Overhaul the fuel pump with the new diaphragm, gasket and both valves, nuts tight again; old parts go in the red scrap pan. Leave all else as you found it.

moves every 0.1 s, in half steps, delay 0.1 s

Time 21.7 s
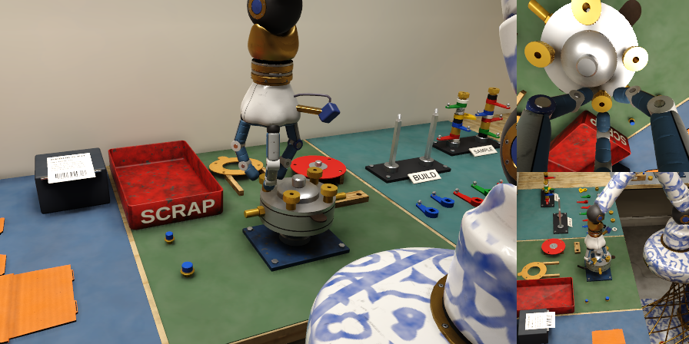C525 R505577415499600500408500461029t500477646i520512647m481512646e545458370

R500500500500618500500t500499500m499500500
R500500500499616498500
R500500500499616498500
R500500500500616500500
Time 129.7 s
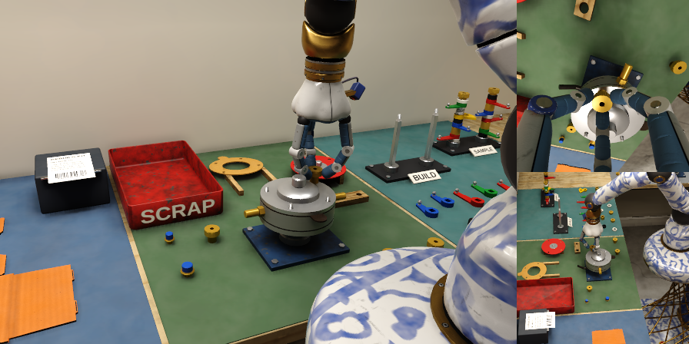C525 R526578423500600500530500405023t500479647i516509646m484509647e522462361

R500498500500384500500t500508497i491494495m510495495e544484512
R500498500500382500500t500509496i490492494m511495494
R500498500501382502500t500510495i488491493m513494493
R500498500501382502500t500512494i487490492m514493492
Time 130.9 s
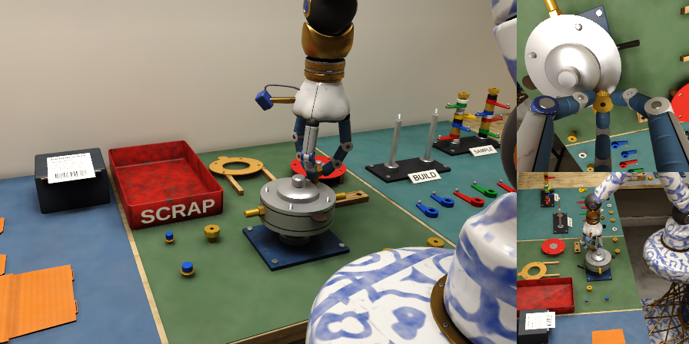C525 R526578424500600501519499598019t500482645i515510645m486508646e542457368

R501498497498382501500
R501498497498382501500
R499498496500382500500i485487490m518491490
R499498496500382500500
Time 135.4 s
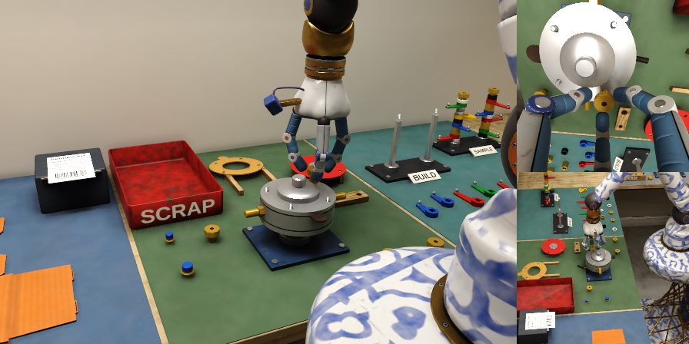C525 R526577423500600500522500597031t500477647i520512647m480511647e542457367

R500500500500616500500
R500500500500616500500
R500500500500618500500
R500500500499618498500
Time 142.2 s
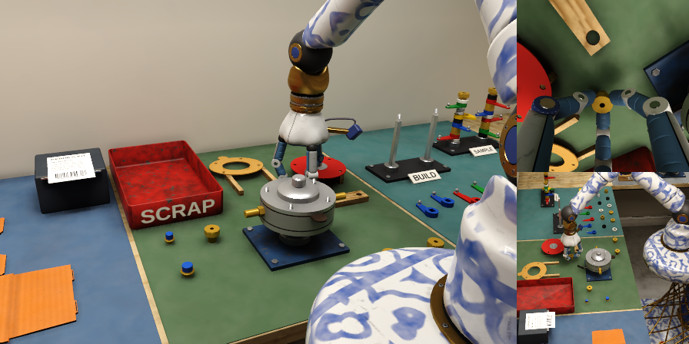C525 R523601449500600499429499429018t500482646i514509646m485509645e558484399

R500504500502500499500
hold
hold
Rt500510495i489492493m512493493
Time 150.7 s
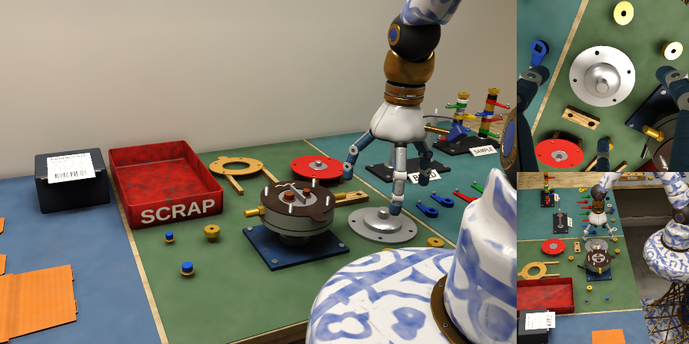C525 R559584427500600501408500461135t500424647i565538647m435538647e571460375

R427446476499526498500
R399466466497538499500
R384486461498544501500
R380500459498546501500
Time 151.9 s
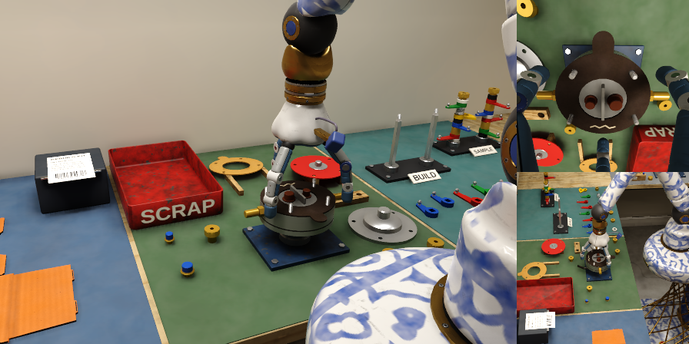C525 R518585413500600500401500512135t500424647i565538647m435538647e549459372

hold
hold
Rt500507500i495497500m505497500
Rt500512500i490494500m510494500
Rt500506501i498499501m502499501
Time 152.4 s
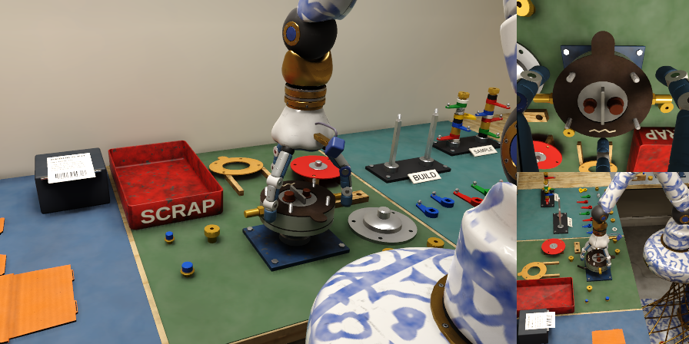C525 R518586413500600500401500512133t500426647i564537647m436538647e549459373

Ri497498501m503498501
Rt500498500i497498500m499500500
Rt500500499i498498499m498501499
Rt500503499i498499499m497501499
Rt500504500i502501500
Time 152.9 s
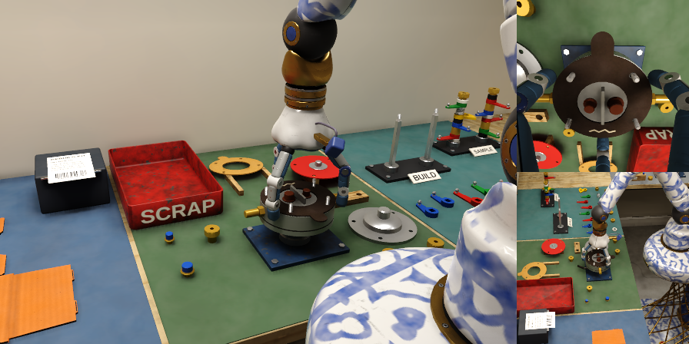C525 R518586413500600500401500511120t500432647i558533647m440535647e549459373

Rt500504500
Rt500501500i497498500m503499500
Rt500502500i493496500m506497501
hold
Rt500503501i495497501
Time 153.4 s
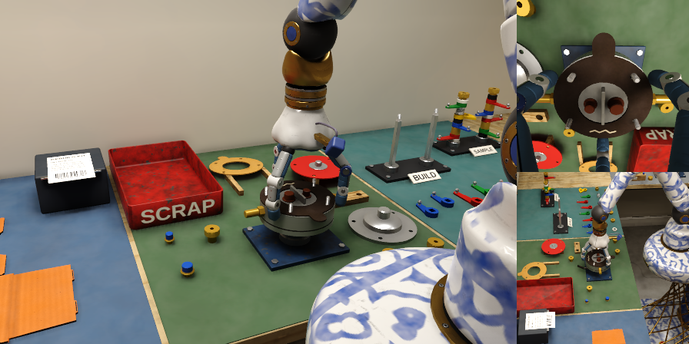C525 R518586413500600500401500511117t500434647i557533646m441534647e549459373

hold
hold
Rt500503500m502498501
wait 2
R500496500
R500492500
R501486502
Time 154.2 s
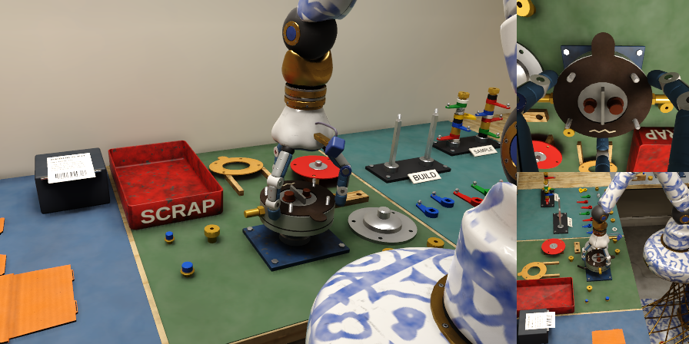C525 R518585413500600500401500511117t500434647i556532647m441534647e549459372

R500482500
R500468500
R500448500
R485442510
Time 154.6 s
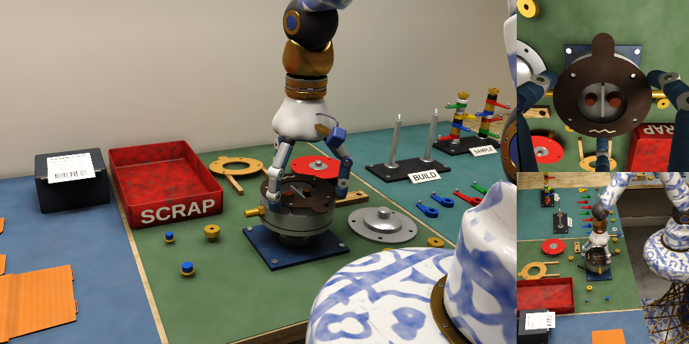C525 R518579413500600500401500512117t500434647i556532647m441534647e551456367

R454454528
R424474545
R405494555
R397508558
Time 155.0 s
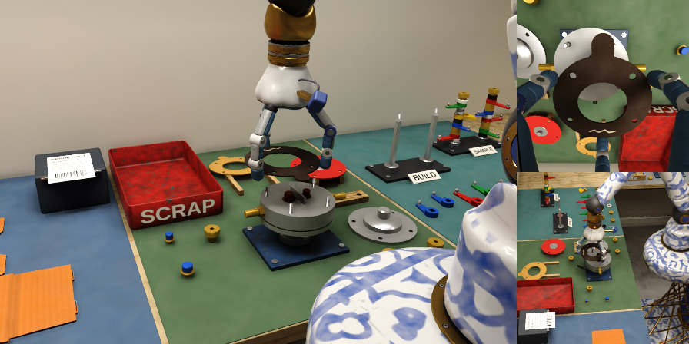C525 R509571419500600500401500512117t500434647i556532647m441534647e549457369

R395518559i496496500
R396524561e444566560
R398528560e440576558
R400536558
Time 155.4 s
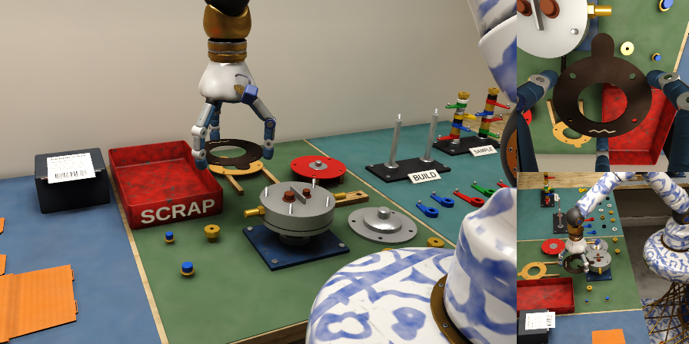C525 R486574431501600499401501512116t500434647i556532647m441533647e536470382

R400544556
R411554551
R429564542
R454572528
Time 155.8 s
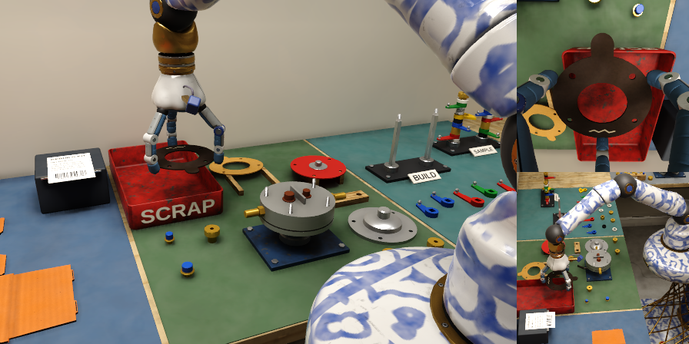C525 R466583443501600499401501512116t500434647i556531646m441533647e521490392

R480578513
R495570503
R501550502
R501530502
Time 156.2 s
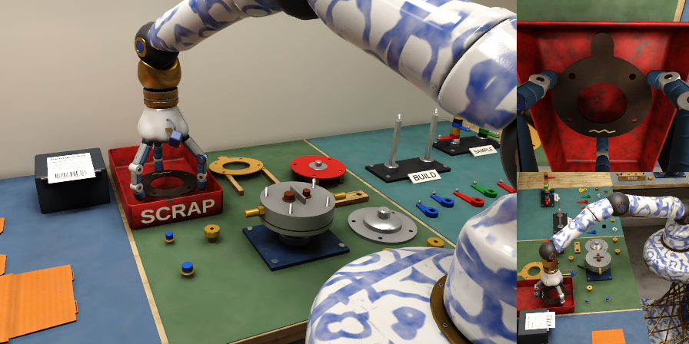C525 R460600446500600500401500512116t500434647i556531646m441533647e514506395

hold
hold
hold
hold
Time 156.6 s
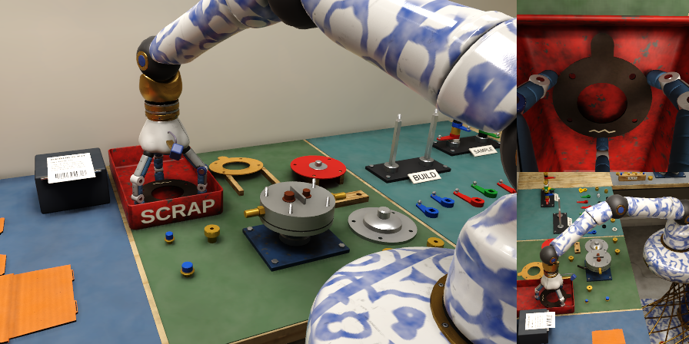C525 R460603447500600500401500511116t500434647i556531646m441533647e514507396

Ri497498501m502499500
Rt500501500i499499500m501500500
Rt500499500i501500500m499500500
Rt500498500i501501500m499501500
Rt500498500i502501500m498501500
Rt500497500i502501500m498501500
Rt500494500i507504500m495503500
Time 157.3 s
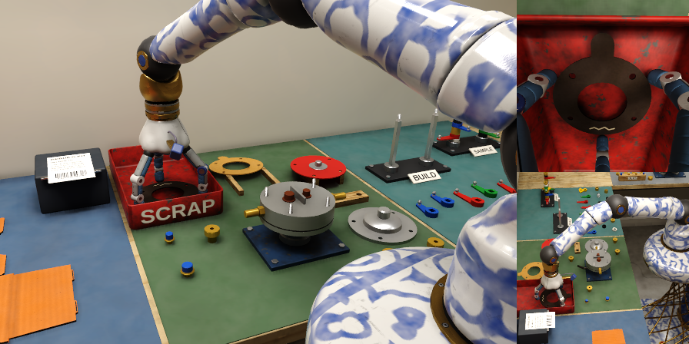C525 R460603447500600500401500511120t500432647i558532647m439534647e514507396

Rt500494500i506504500
Rm498502500
hold
hold
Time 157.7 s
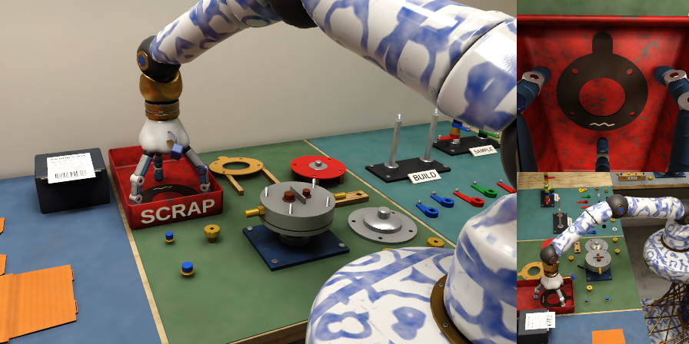C525 R460603447500600500401500511133t500426647i564536647m435537647e514507396

hold
R500498500i500501500
R500488500
R502474499
R502454499
R500442500
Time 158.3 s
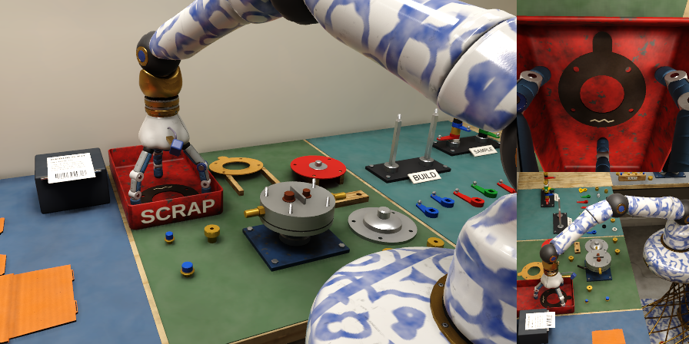C525 R460599447500600500401500512133t500425647i564537647m435538647e515504395

R500444500
R500458500
R499478498
R499492498
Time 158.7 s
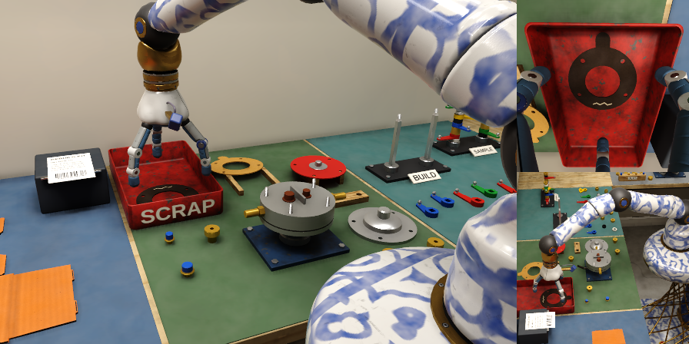C525 R460588447500600500401500512133t500425647i564537647m435538647e516499393

hold
hold
R500496500t500503500i498498500m501499500
R500492500t500509500i493496500m506496500
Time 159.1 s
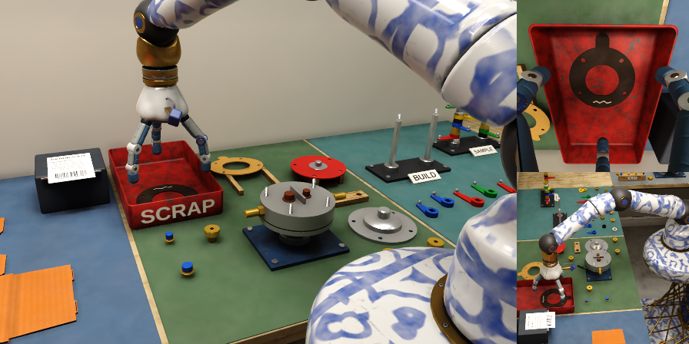C525 R460588447500600500401500512132t500426647i564537647m435537647e516499393

R502486499500498500500t500512500i490494500m509495500
R505482497500494500500i490494500m509495500
R512478492500490500500t500506500i490494500m509495499
R517476489500486500500t500504500i490494500m509495500
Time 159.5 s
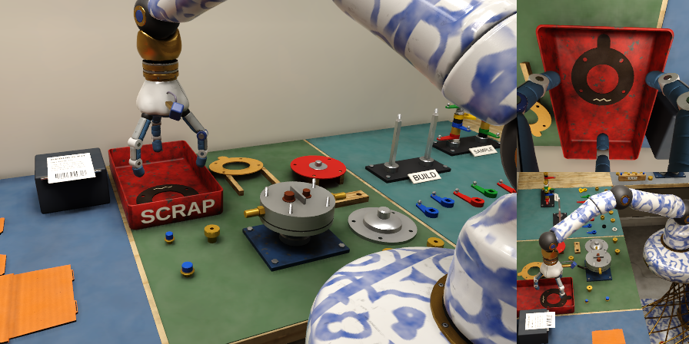C525 R460585446500600500400500509110t500437647i554531647m444532647e517497393

R523476485500482500500t500504500i490494500m510495500
R530476480500478500500t500506500i490494500m510494500
R537478476500474500500t500508500i490494500m510494500
R540480474500472500500t500509500i490494500m510494500
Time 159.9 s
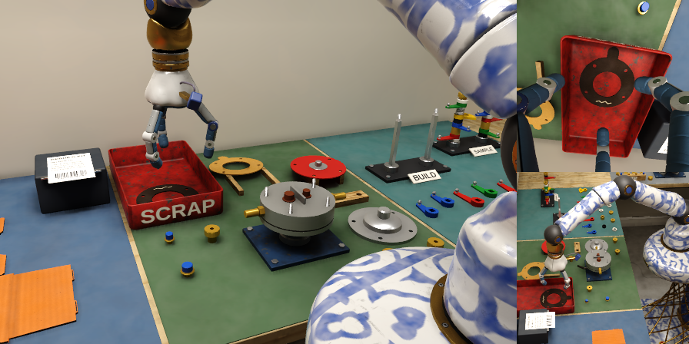C525 R467579442499600501400499491085t500445647i541523647m457525647e524486391

R542482473499468498500t500508500i490494500m510494500
R542484470499464498500t500508500i489494500m510494500
R541486471499460498500t500510500i489494500m511494500
R542488470499456498500t500512500i489494500m511494500
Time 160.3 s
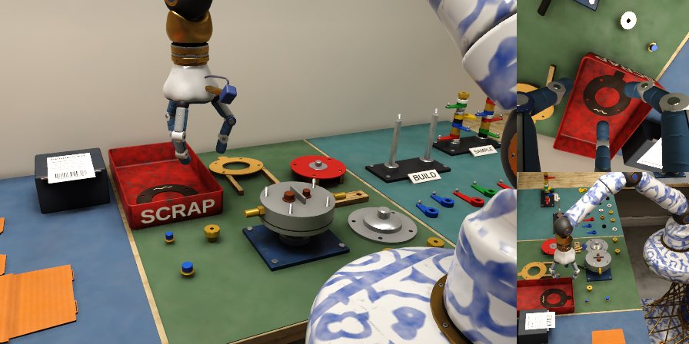C525 R475576436500600501405500469063t500454647i530517647m467519647e530479388

R544490472499454498500t500512500i491495500m511494500
R544490472498450501500t500512500i495497500m505497500
R544492472498448501500t500512500i496498500m505497500
R545494470499450498500t500506500i498499500m502499500
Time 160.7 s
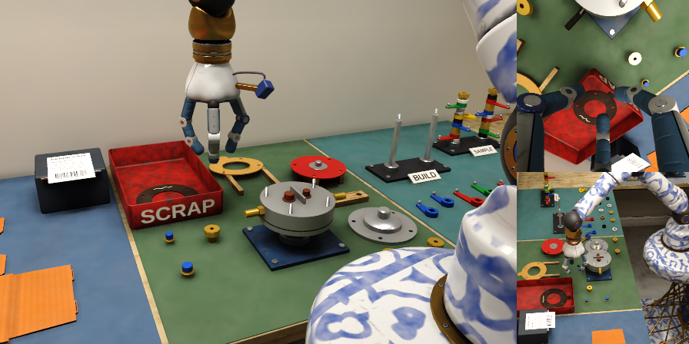C525 R484574430499600501422500437038t500469647i521512647m477513647e539471385

R542494470499452498500t500504498i492496497m509495497
R542496470499454498500t500502500i499500500m502499500e543480489
R545498470500460500500t500502500i498499499m503498499e542482487
R545498470500464500500t500508498i492495496m508495496e536480481
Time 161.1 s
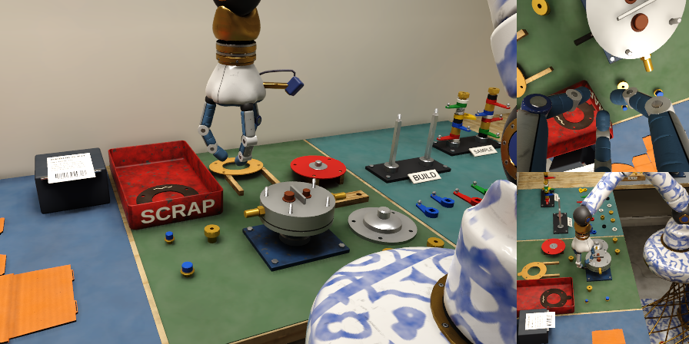C525 R494573424500600501449501414027t500475646i516510646m483510646e548466382

R542498470499466498500t500501500i502501500m499501500e530480480
R544502472497470499500t500501500i500499500m501500500e528482481
R544504472497474499500t500499502i506503503m494503503e527484480
R542506473500478500500i504502502
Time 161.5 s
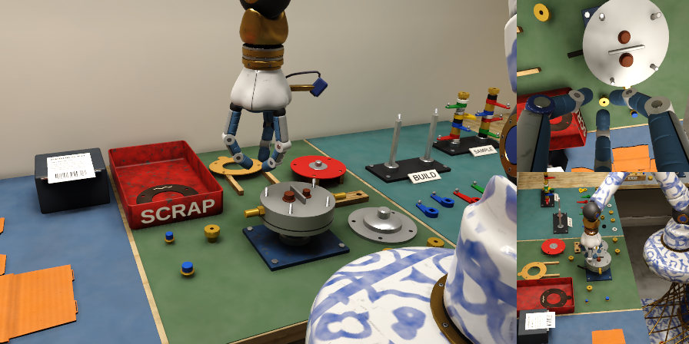C525 R503573417499600500472500404023t500478646i515509645m484509645e555461378

R539510475500480500500
R533514478499484498500m499501500
R523518485499488498500
R514522488500492500500
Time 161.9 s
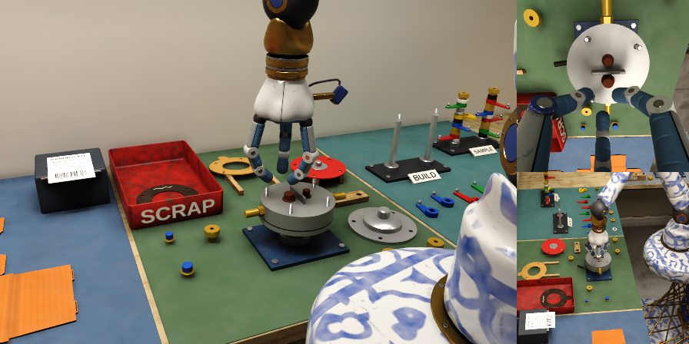C525 R511576412500600500487500401028t500478647i519511647m481511647e560459374

R508532495
R503540498
R500528500
hold
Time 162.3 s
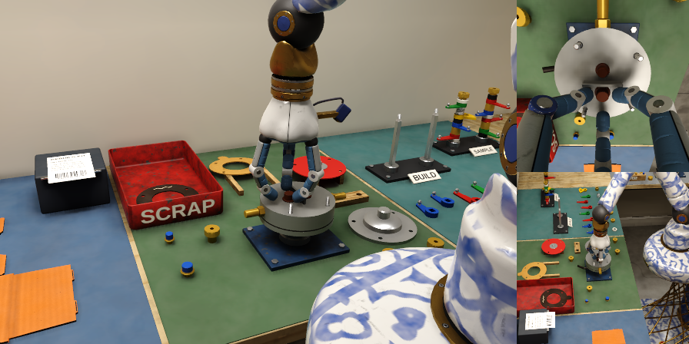C525 R512583411499600500488500401028t500478647i519511647m481511646e559461378

R500500500500500500500
hold
Rt500504500i498498500m502499500
Rt500506500i496497500m507496500
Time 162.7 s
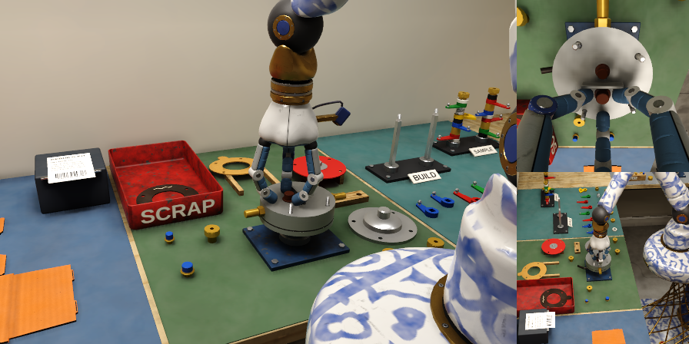C525 R512583411500600500488500401027t500479647i518511647m481511646e559461378

Rt500506500i496497500m508495500
Rt500506500i495498500m504497500
Rt500501500i495498500m504498500
Rt500503498i496498498m502499498
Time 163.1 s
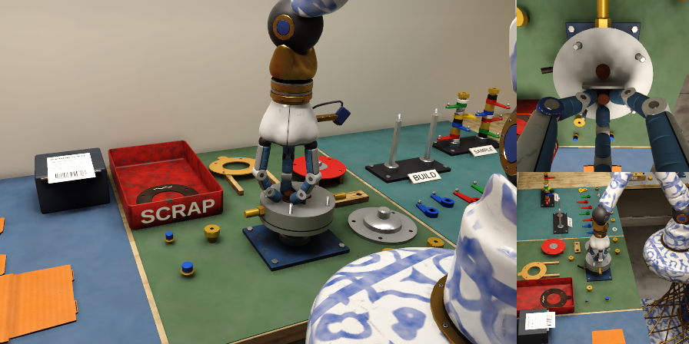C525 R513583411499600500488500401016t500484648i515509647m488507647e559461378

Rt500506496i493495495m506496496
Rt500507497
R499498498t500504498i497497498m502499499
R499488498t500503499i498497499m499501501
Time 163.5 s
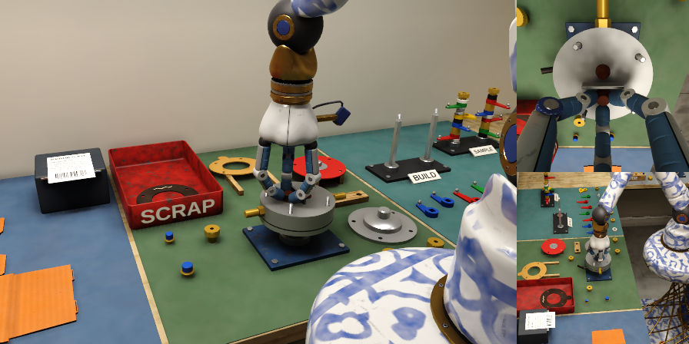C525 R512583411499600500488500401011t500485647i513509646m492505644e559461378

R500474500t500504498i497496498m500500501
R500454500t500505498i496495498m501499500
R497442502t500503499i498496498m501500500
R475450516500494500500
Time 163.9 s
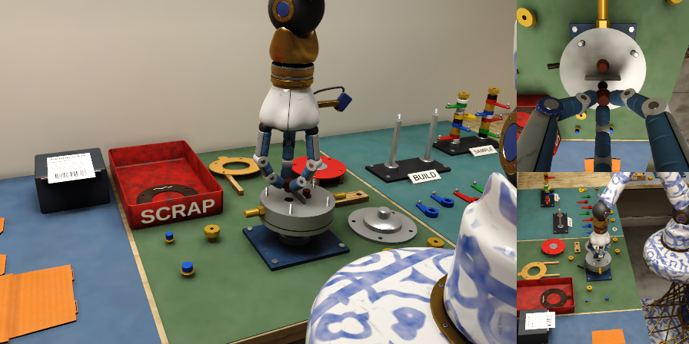C525 R512574411499600501488501401012t500485646i514509646m491505645e560458372

R448468534500486500500t500504499i497495498
R423494550497476499500t500503499
R408516560500470500500
R401532565501464502500
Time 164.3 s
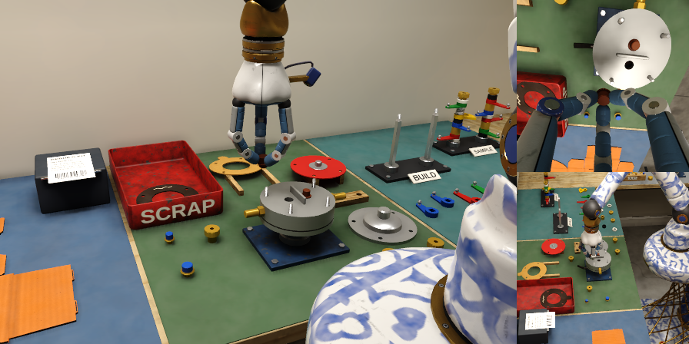C525 R497572421500600500504500400012t500485647i514509646m492505645e554465383

R402540562501460502500t500504498
R406550561501462502500i495495498m501499499
R411556558503468501500t500505498i495494497m502498499
R428562547503474501500t500506497i494494496m503498498
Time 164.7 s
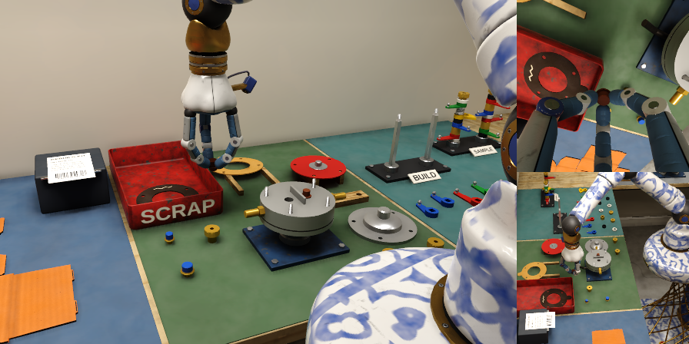C525 R479580432500600499528499404011t500485647i514508646m492505645e544479394

R447566532503480501500i493493496m504498498
R473568518
R492568505
R500554500
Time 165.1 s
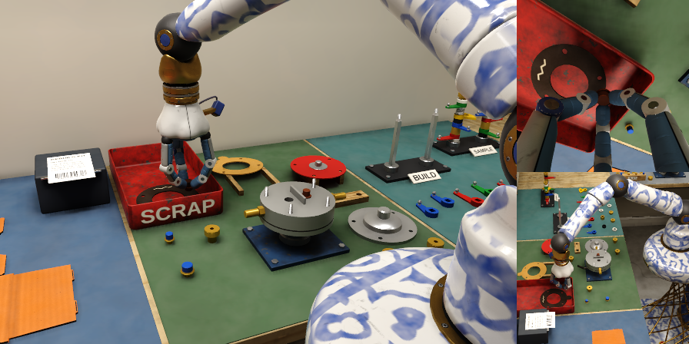C525 R470597438501600499539499408010t500485646i514508646m493504644e532497401

R500534500
R500516500
hold
hold
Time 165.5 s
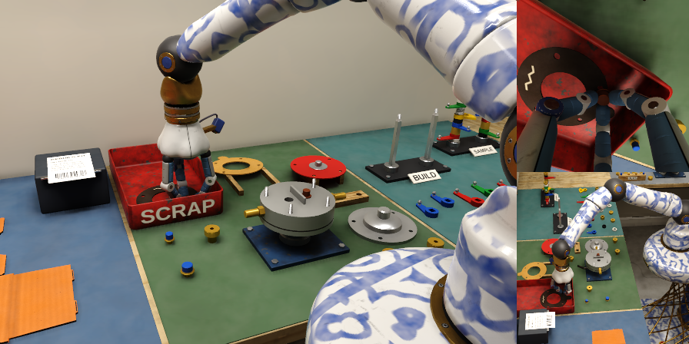C525 R470601438500600500539500408010t500485646i514508646m493504644e532500402

hold
Rt500503499i497496498m501500499
Rt500499500i499500500m501500500
Ri501500500m499500500
Rt500498500i501501500m498501500
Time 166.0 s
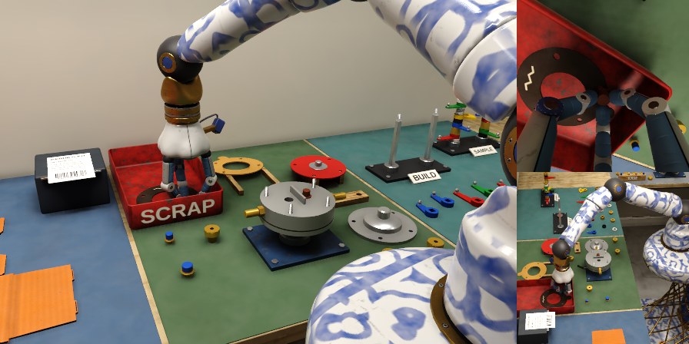C525 R470601438500600500539500408013t500484647i515509647m492505644e532500402

Rt500498500i502501500m498501500
Rt500498500i502501500m497502500
Rm498501500
Rm495503501
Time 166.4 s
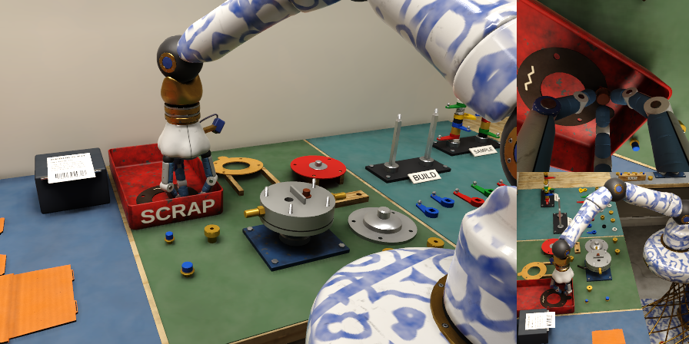C525 R470601438500600500539500408017t500482647i516510647m490506644e532500402

R500488500t500499500m495503502
R500470500m495503502
R500448500
R500428500
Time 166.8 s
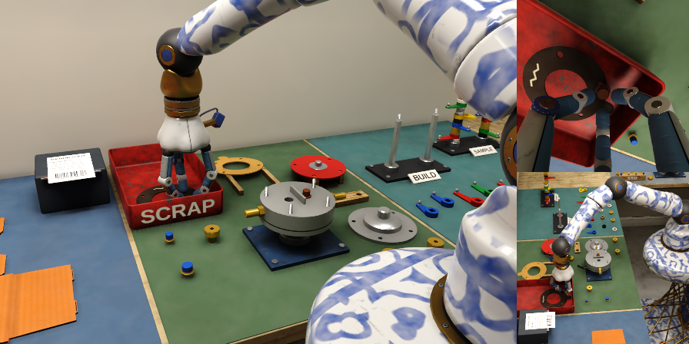C525 R470595438500600500539500408022t500481647i517510647m484509646e533496401

R506430498500518500500
R514446493500550500500
R528462489500582500500
R541468483500602500500
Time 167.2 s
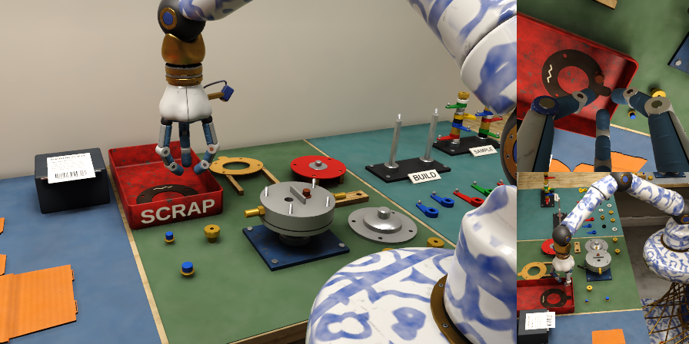C525 R473583437500600501505501400023t500481647i517510647m484509646e536486396

R554470477500612500500
R562474474498616501500e528440463
R563478473497616499500e527446461
R565482472497614499500
